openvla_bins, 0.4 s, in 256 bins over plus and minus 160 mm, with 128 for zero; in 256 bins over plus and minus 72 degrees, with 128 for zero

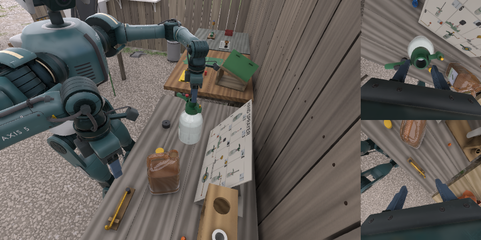R -186 111 472, -3 73 68, 71 50 -50, 73. L 59 -109 816, -4 74 67, 2 67 -74, 54. Base. Camera 746, 3 -74 -68

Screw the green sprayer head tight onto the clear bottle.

128 128 128 128 128 128 169 128 128 128 132 65 72 126 128 128 128
